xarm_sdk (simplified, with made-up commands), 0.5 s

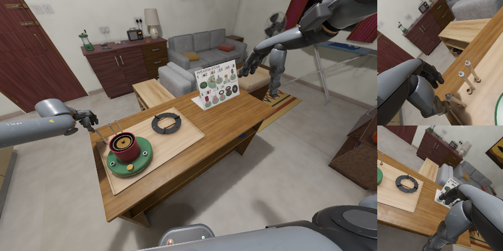R 439 -245 485, 0 0 -100, 97 25 0, 96, tips 17 -13 122, 29 106 123, 6 107 125, -18 107 121. L 638 432 174, 0 0 -100, -98 -20 0, 40, tips 17 -18 123, 26 -75 124, 6 -75 124, -13 -40 67. Camera 130 -10 660, 68 -8 -73, -12 -99 0
right.set_servo_cartesian([439.1, -244.5, 485.5, 179.7, 0.0, 104.4])
right.set_gripper_position(850)
right.move_thumb(16.8, -12.7, 121.9)
right.move_index(29.1, 106.0, 123.5)
right.move_middle(5.6, 107.0, 124.6)
right.move_ring(-18.0, 106.8, 121.1)
left.set_servo_cartesian([638.0, 432.5, 174.0, -179.8, 0.2, -78.3])
left.set_gripper_position(356)
left.move_thumb(16.7, -18.3, 123.2)
left.move_index(26.1, -75.1, 124.4)
left.move_middle(5.6, -74.8, 124.1)
left.move_ring(-13.1, -40.3, 66.5)

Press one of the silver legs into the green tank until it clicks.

right.set_servo_cartesian([439.0, -244.3, 485.6, 179.7, 0.0, 104.3])
left.set_servo_cartesian([637.4, 432.5, 154.5, -179.8, 0.3, -78.3])
left.set_gripper_position(278)
left.move_thumb(16.7, -23.3, 123.2)
left.move_index(26.1, -71.1, 124.4)
left.move_middle(5.6, -70.8, 124.1)
left.move_ring(-13.4, -40.2, 65.9)
